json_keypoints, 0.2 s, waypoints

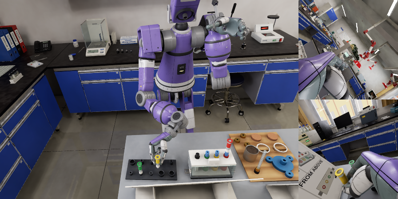R 541 -281 940, 79 -22 -58, -28 -96 -1, 3, tips 15 33 124, 16 58 125, 7 44 67, -10 41 58. L 456 3 1468, 67 -73 7, -73 -68 -4, 96, tips 15 12 123, 21 -106 124, 4 -106 125, -13 -107 122. Base. Camera 1079 -380 1670, -81 13 -58, 20 98 -7
{"right": {"points": [447.1, -254.6, 1008.7, 544.7, -270.1, 939.6, 538.2, -292.5, 939.4], "thumb": [15.0, 32.6, 124.0], "index": [15.8, 57.9, 125.1], "middle": [6.7, 44.0, 66.7], "ring": [-9.9, 41.1, 58.4]}, "left": {"points": [374.9, 91.4, 1458.8, 413.3, -36.1, 1465.4, 498.4, 42.6, 1469.8], "thumb": [15.1, 12.0, 123.1], "index": [21.1, -105.7, 124.2], "middle": [4.0, -106.2, 125.3], "ring": [-12.5, -106.9, 121.5]}, "base": [0.0, 0.0, 0.000]}

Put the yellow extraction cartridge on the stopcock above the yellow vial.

{"right": {"points": [451.9, -220.7, 1033.3, 550.2, -228.8, 964.2, 546.5, -248.4, 964.0], "thumb": [16.9, 48.5, 119.0], "index": [18.0, 43.1, 119.5], "middle": [6.6, 43.9, 64.3], "ring": [-9.9, 41.9, 56.7]}, "left": {"points": [374.7, 91.7, 1458.9, 413.1, -35.7, 1465.6, 498.2, 43.0, 1469.9]}, "base": [-0.2, -0.1, 0.000]}
